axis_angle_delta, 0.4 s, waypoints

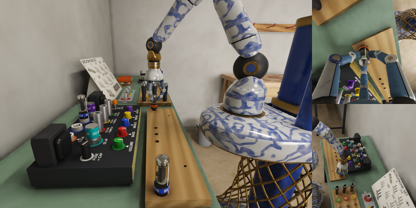R 405 -193 90, -1 0 -100, -57 82 1, 25, tips 0 -20 147, 18 10 147, -18 10 147. Base. Camera 435 577 318, -5 -95 -32, -100 5 1

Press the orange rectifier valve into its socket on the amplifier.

position: 1.9 2.3 8.1; rotation: -0.02 -0.03 -1.00 3.6; gripper: 1.1; thumb: 0.0 0.2 -0.1; index: -0.3 -0.2 -0.1; middle: 0.3 -0.1 -0.1
base: 0.0 0.0 0.0
